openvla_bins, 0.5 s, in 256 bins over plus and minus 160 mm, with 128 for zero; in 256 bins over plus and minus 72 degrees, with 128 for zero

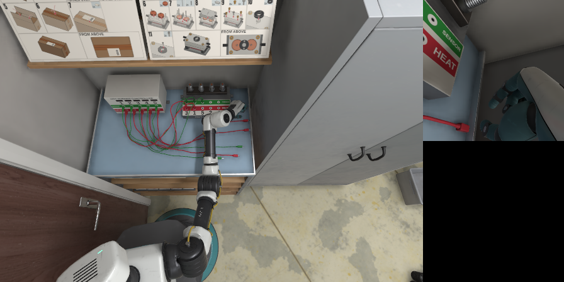R 158 -149 1239, 55 27 80, 22 -96 17, 9, tips 16 30 124, 16 65 125, 6 43 73, -10 40 66, -21 40 59. Base. Camera 2094, -1 -34 -94

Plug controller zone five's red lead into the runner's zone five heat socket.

144 137 133 109 146 113 24 128 128 128 128 128 128 128 128 128 128 128 128 128 128 128 128 128 128
